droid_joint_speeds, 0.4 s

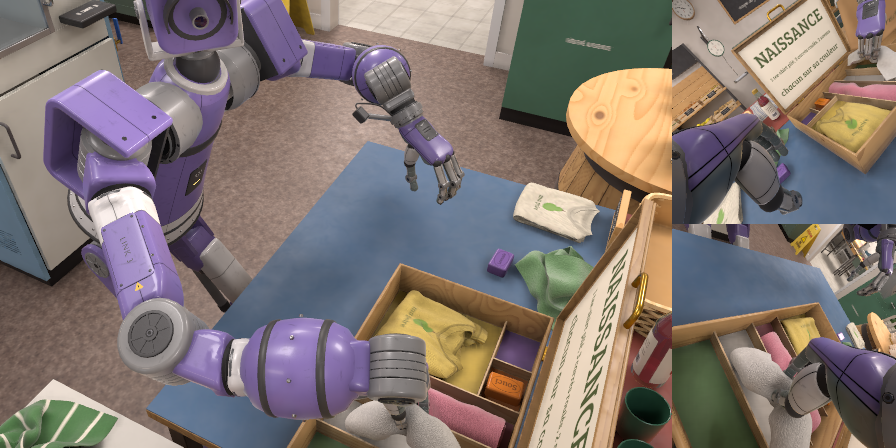R joints 92 42 -54 69 92 -90 -97, 579 -245 911, 28 -10 -95, -38 90 -21, 2, tips 21 44 122, 20 64 127, 3 58 125, -13 52 122. L joints 58 62 -27 139 49 -78 40, 447 187 980, 13 -5 -99, -94 30 -14, 52, tips 15 -14 124, 21 -80 125, 4 -80 125, -13 -81 122. Torso joints 416. Base. Camera 694 -704 1699, -33 67 -66, 89 45 0

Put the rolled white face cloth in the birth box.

[-0.09, -0.04, -0.01, -0.08, -0.03, 0.07, -0.14, 1.00, 0.000, 0.000, 0.000, 0.000, 0.000, 0.000, 0.000, 0.000, 0.000, 0.000, 0.000, 0.000, 0.00, 0.00, 0.00, 0.00, 0.00, 0.00, 0.00, 0.46, 0.000, 0.000, 0.000, 0.000, 0.000, 0.000, 0.000, 0.000, 0.000, 0.000, 0.000, 0.000, 0.000, 0.000, 0.000, 0.000]
